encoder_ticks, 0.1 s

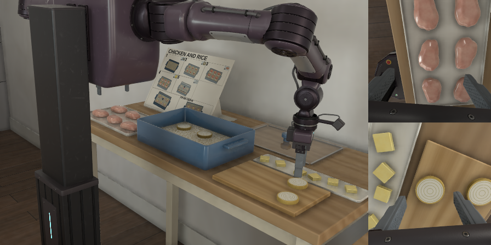R joints 97 82 -122 102 -65 -4 -6, 382 -440 71, 0 0 -100, -91 -42 0, 74. L joints 104 95 -115 123 -81 -7 18, 322 398 140, 1 0 -100, 98 -18 1, 110. Torso joints 857. Base. Camera -621 -1003 560, 66 68 -31, 73 -69 2
3155,2977,661,3210,1304,2002,1982,74,3230,3127,745,3447,1126,1970,2247,110,857,0,0,2048

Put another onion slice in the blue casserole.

3149,2974,659,3208,1311,2001,1982,74,3230,3127,745,3447,1126,1970,2247,110,857,0,0,2048
